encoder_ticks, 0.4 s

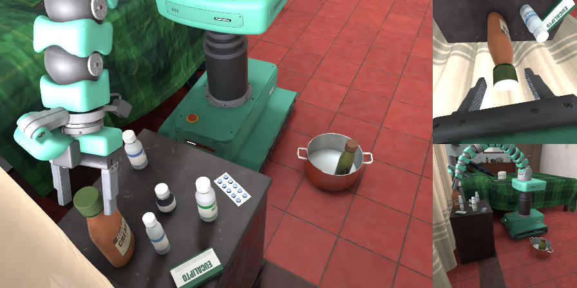R joints -8 18 -4 15 5 12 -1, 796 162 703, 48 10 -87, -21 98 0, 70. Torso joints 80. Camera 931 497 1140, -55 -35 -76, -45 89 -8
1962,2257,2007,2221,2106,2180,2037,70,80

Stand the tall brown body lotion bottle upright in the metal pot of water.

1962,2257,2007,2220,2106,2181,2037,30,80
